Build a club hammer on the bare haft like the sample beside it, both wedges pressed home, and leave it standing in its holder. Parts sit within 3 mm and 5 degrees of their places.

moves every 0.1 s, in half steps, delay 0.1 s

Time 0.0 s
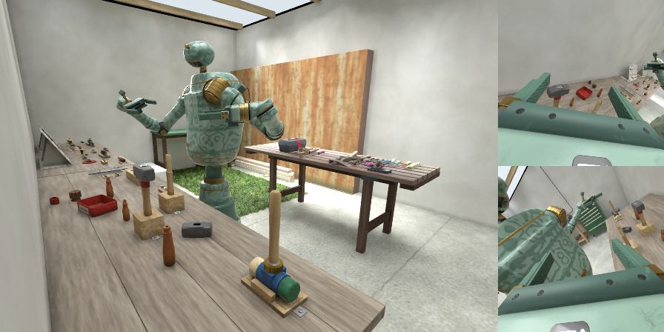C513 R364500599580507441444542429110e354534681 L458504477400506499498493600110e528524545

hold
B499499505
B497496518
B494493535
L502498503 B492490549
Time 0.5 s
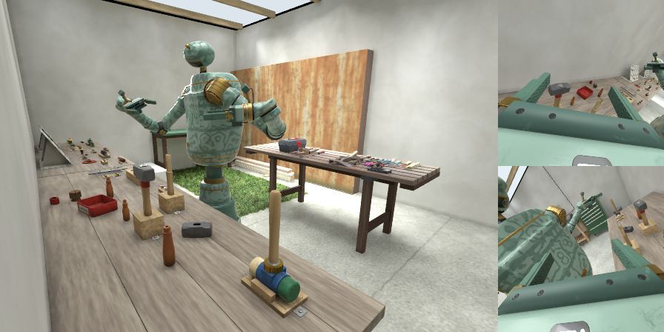C513 R365500597582507444446542427110e353534680 L463504479400506495495493600110e530524548

B490487560
B489486566
B489486566
B490487561
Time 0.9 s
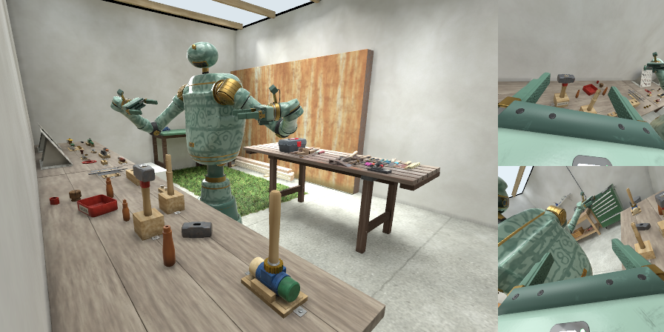C513 R371500589591507460461542418110e345534670 L490504491403506477477493597110e542524569

B492489552
B494493538
B496496520
B498498510
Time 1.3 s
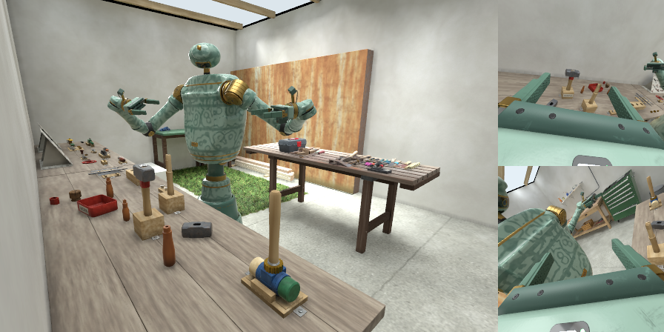C513 R377500584596507473473542413110e340534659 L508504504407506464463493593110e550524591

B497498516
B493496532
B489494548
B486492559
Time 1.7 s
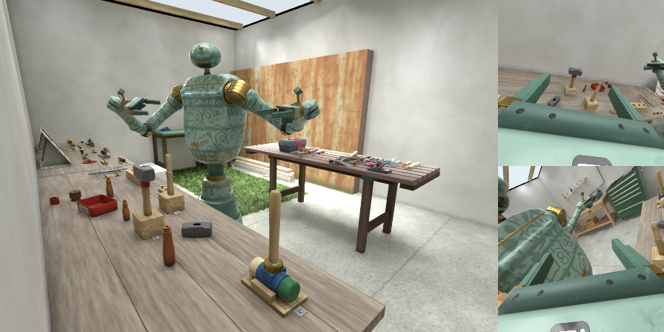C513 R381500581598507480479542412110e339534654 L517504510410506457457493590110e552524599

B485491565
B486491566
B487492562
B488493553
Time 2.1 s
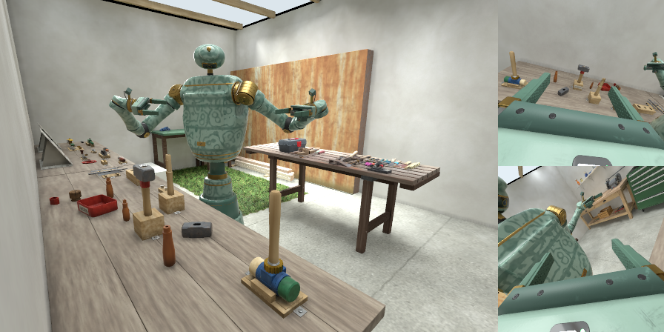C513 R395500577600507501498542409110e338534637 L543504536421506439439493579110e558524633

B491495540
B495497523
B498499511
B496499514
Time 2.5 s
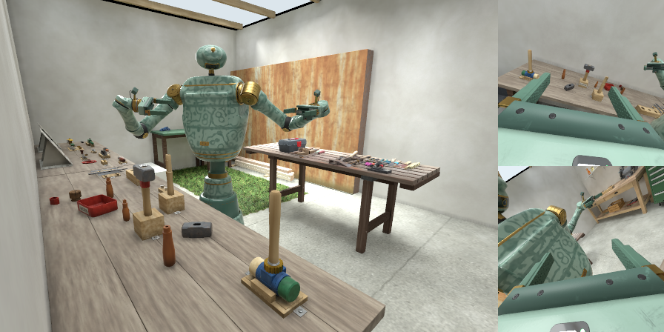C513 R400500576599507509506542409110e338534631 L551504548426506433432493573110e559524644

B492499529
B488498546
B485498558
B483497565
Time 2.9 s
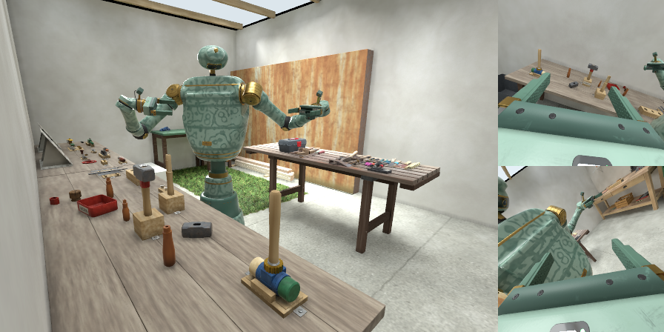C513 R410500574597507522517542411110e342534622 L564504566435506424424493564110e559524663

B482497567
B483497564
B486498555
B490499541
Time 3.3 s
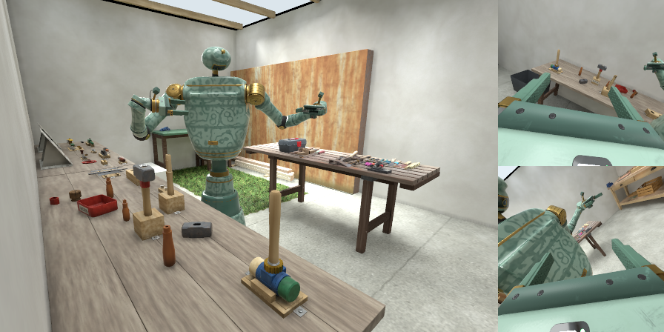C513 R424500575592507538532542415110e348534611 L577504593449506414414493550110e556524685

B493499525
hold
hold
hold
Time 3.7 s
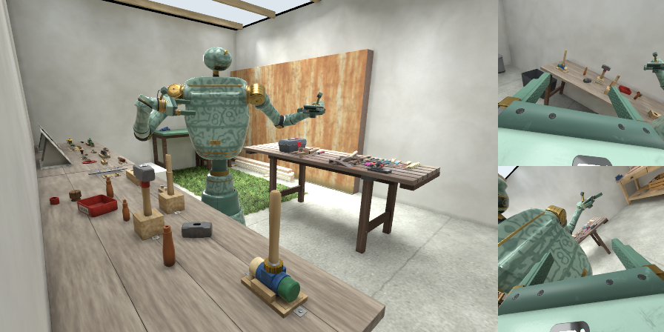C513 R429500576590507544537542417110e352534606 L581504603455506411411493545110e553524697

hold
hold
hold
hold
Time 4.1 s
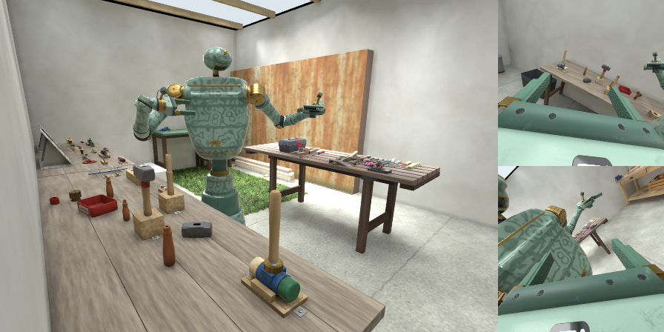C513 R429500576590507544537542417110e352534606 L581504603455506411411493545110e553524697

hold
R500502500 L500502500
R500510500e487500499 L500510500e499510498
R500524500e476508497 L500524500e498524497
R499538498e473520496 L499538498e497536495
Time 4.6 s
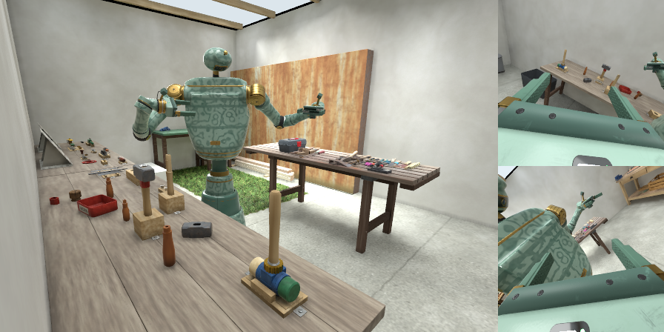C513 R429503576590507544537542417110e349535606 L581507603455506411411493545110e553527696

R499550498e476528499 L499548498e495542496
R499548498e480532499 L500548500e495540496
R500544500e484534498 L500544500e497540495
R500542500e488536496 L500540500e497538495
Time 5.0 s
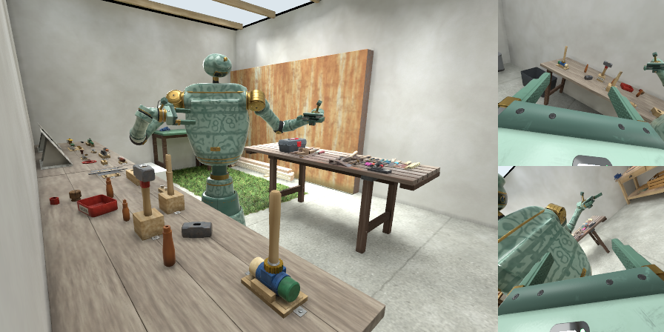C513 R429512576590507544537542417110e346540606 L581516603455506411411493545110e552534696

R500540500e489536495 L500540500e497538495
R500536500e489536495 L500538500e497536495
R498538501e489536495 L500538500e497536495
R498540501e488536496 L499540503e496538493
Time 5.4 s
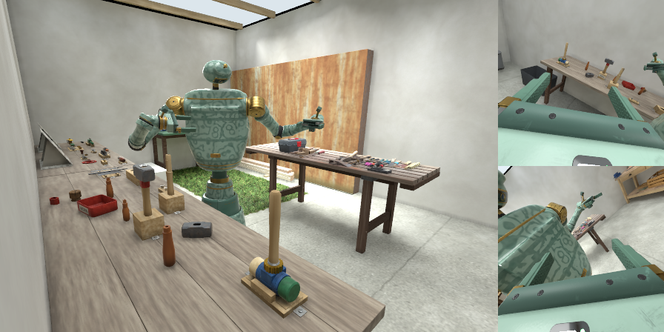C513 R429522576590507544537542417110e343549605 L581526603455506411411493545110e551544694

R501538502e487536494 L499538503e494538494
R501534502e487534492 L498534501e497536495
R499522503e489530491 L499522503e498532494
Re491512494 L499508503
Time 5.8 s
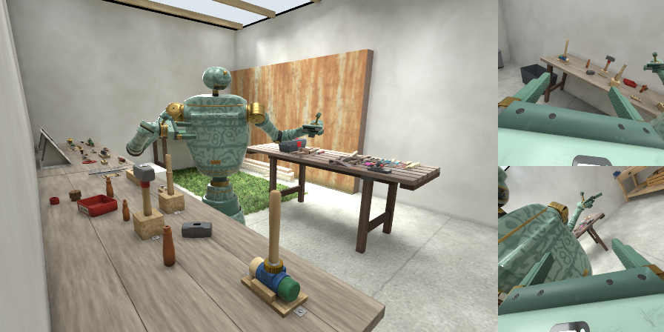C513 R429529576590507544537542417110e341555604 L581533603455506411411493545110e550550694

hold
hold
hold
hold
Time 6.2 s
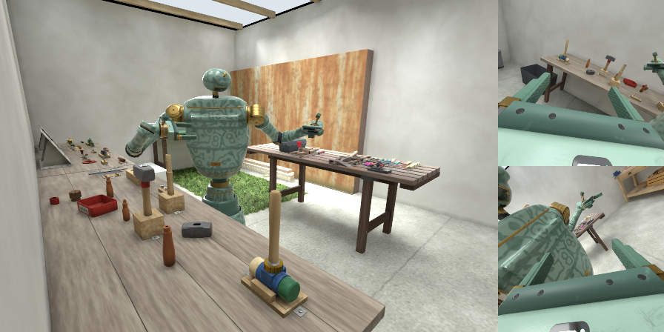C513 R429529576590507544537542417110e340557603 L581533603455506411411493545110e550552693

R482506491501506504460
R459508482501514509460
R434512469504524514465
R419516460505530518500
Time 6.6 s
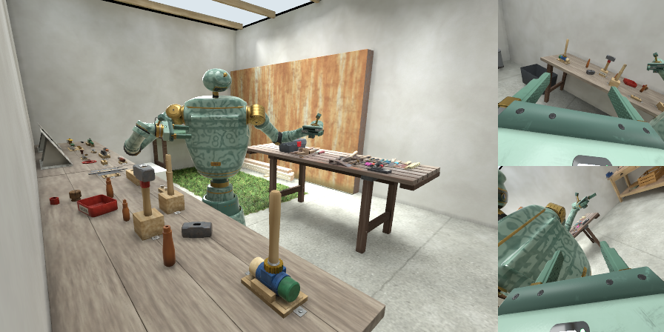C513 R423531573592511537529544415060e336555605 L581533603455506411411493545110e550552693

R411518456505530518500 L500500500
R408518455503532519500
R406520456504532521500
R407520458504532521500
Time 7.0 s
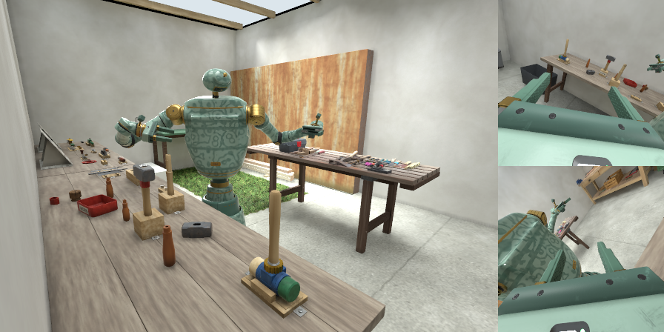C513 R401535563596526512498550413060e322542619 L581533603455506411411493545110e550552693

R406522456503532519500
R405524458503532519500
R404524460506532520500
R402524461506534520500
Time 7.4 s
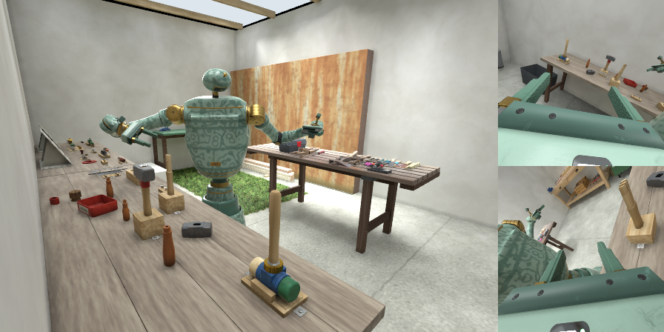C513 R380540554591539491470550419060e315531628 L581533603455506411411493545110e550552693

R402528461504534521500
R402530464504532521500
R401530467504532521500
R400532468504532521500e493462519
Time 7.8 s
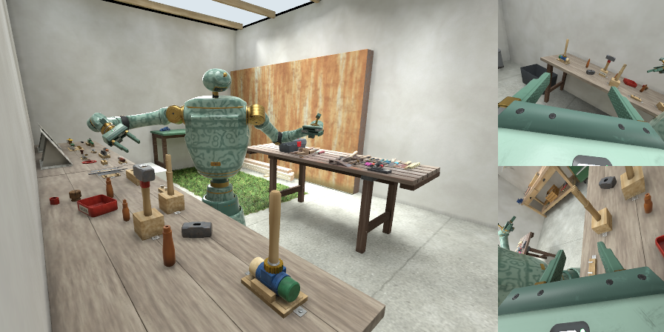C513 R361545547582551474447547429060e313523633 L581533603455506411411493545110e550552693

R401534470504534521500e498492511
R400536473506534520500e499504510
R398540476506534520500
R397542479504534521500
